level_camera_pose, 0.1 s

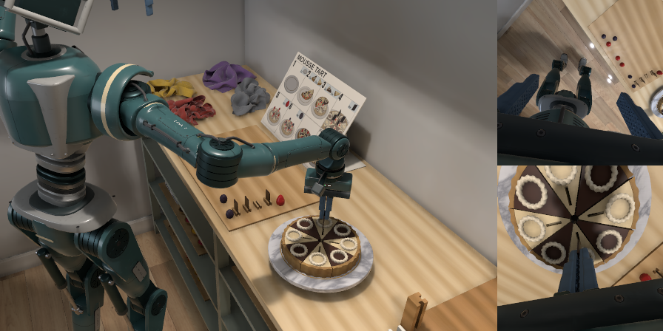R 192 802 943, 0 100 -1, -97 0 23, 2. L -333 408 1381, 0 100 0, 90 0 -43, 110. Base. Camera 928, 0 57 82, 100 0 0
R548700486500600499403500523002 L417602595500600500590500457110 B500500500

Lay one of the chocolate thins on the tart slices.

R548701485500600499403500523003
